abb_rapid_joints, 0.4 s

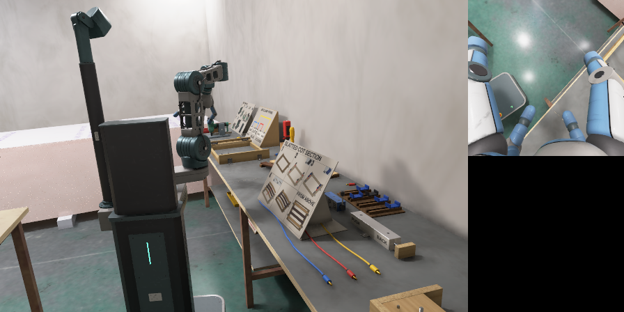R joints 75 -38 -5 96 -78 62 119, 428 -161 351, 34 32 -89, 26 -94 -24, 158, tips 0 -119 142, 93 0 158, 0 58 157, -41 0 158. Torso joints 573. Base. Camera -1297 -315 597, 97 -1 -25, -3 -100 -7
MoveAbsJ [74.7,-38.1,-5.4,96.0,-78.3,62.2,119.2], vmax, fine, tool0;
g_MoveTo 157.6;
Set_thumb [0.0,-118.6,142.3];
Set_index [93.2,0.0,157.6];
Set_middle [0.0,58.0,157.5];
Set_ring [-40.8,0.0,157.6];
Set_torso [573.0];
Set_base [0.0,0.0,0.0];

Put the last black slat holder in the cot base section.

MoveAbsJ [74.6,-38.2,-5.4,96.0,-78.2,62.2,119.2], vmax, fine, tool0;
g_MoveTo 157.4;
Set_thumb [0.0,-118.6,142.6];
Set_index [93.1,0.0,157.6];
Set_middle [0.0,57.9,157.4];
Set_ring [-41.5,0.0,157.8];
Set_base [-108.6,1.5,-1.7];
